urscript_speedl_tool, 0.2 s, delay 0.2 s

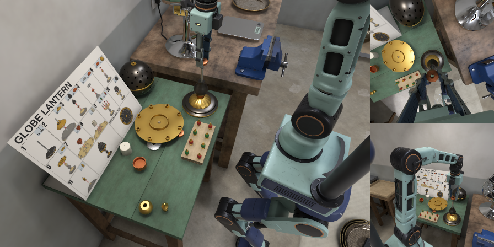R 58 558 718, 0 100 0, 47 0 88, 35. Camera 799, 0 79 61, 100 0 0

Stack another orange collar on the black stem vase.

speedl(in_tool([-0.001, -0.001, 0.108, 0.00, 0.00, 0.00]), a=5)
rq_move(199)
